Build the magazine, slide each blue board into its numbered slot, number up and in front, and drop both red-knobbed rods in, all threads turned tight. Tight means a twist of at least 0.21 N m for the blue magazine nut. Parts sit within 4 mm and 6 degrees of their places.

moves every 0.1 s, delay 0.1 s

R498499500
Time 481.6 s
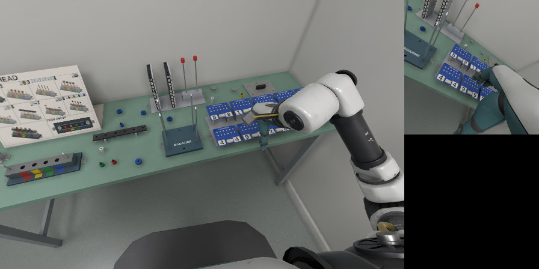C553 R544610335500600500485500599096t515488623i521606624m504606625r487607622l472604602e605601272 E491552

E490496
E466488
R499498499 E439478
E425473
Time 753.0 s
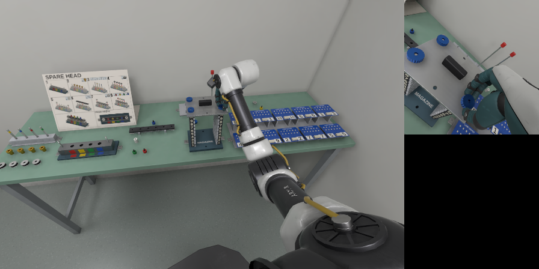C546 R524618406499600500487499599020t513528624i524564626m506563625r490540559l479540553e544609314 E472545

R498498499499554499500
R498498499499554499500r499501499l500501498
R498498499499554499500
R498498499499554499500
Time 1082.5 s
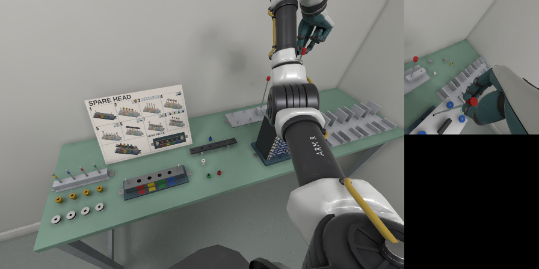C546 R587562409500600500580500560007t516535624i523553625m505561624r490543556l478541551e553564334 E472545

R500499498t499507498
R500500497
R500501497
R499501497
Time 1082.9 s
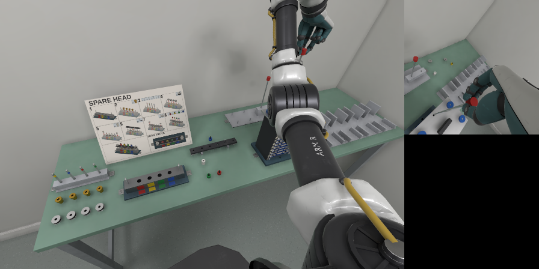C546 R588562409500600500580500560007t515535624i523553625m505561624r490543556l478541551e554565334 E472545

R499501497
R500501497
R500501498
R500500498
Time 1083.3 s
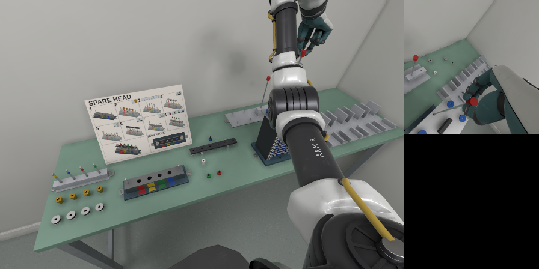C546 R588563409500600500580500560007t515535624i523553625m505561625r490543556l478541551e554566333 E472545

R499500498
R499501498
hold
hold
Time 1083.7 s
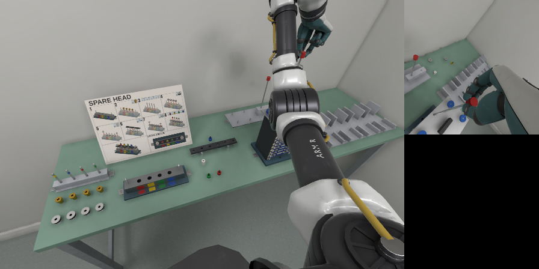C546 R588565409500600500580500560007t515535624i523553625m505561625r490543556l478541551e555567333 E472545

hold
R498502498
R498507498t498507498m501495499
R497511498500500499500
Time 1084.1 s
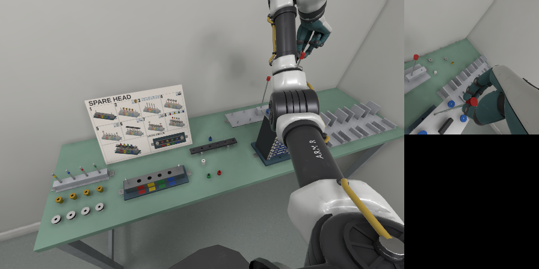C546 R587566409500600500580500560008t515534624i523553625m506561625r490543556l478541551e555568333 E472545

R497512498
R497519498500500499500
R498526498
R499532499
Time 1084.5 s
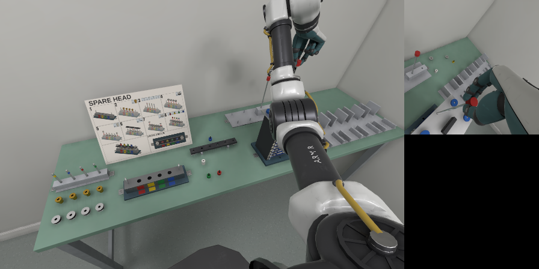C546 R586575409502600500580499560008t514534624i523553625m507561625r490543556l478541551e557575331 E472545

R500534499
R500533499
R499530498
R499528498
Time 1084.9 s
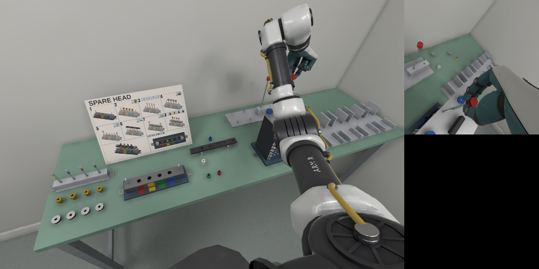C546 R586588409502600500580499560008t514534624i523553625m507561625r490543556l478541551e561584327 E472545

R499526498
R499523499t501507498i500499500m499494497
R499520499
R499519499
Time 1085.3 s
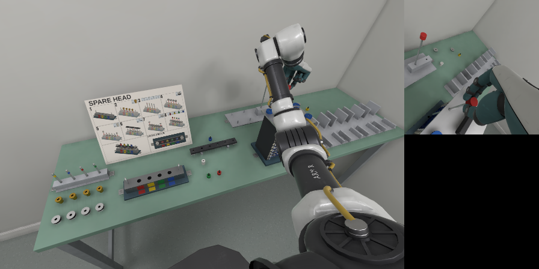C546 R586599409502600500580499560008t515534624i523553625m506561625r490543556l478541551e563590324 E472545

R499518499m500495498
R500516498t500505499m500496499r500499500
R500514498r500499501l500500501
R500512498
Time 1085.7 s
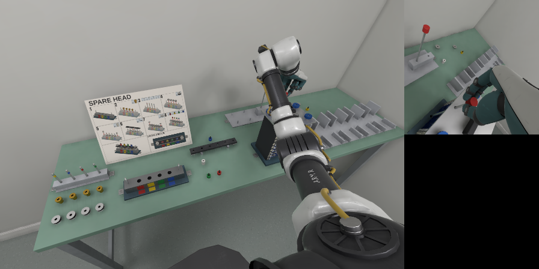C546 R586606409502600500580499560008t515534624i523553625m506561625r490543557l478541551e565593321 E472545

R499511499
R499510499
R499510498
R499509498
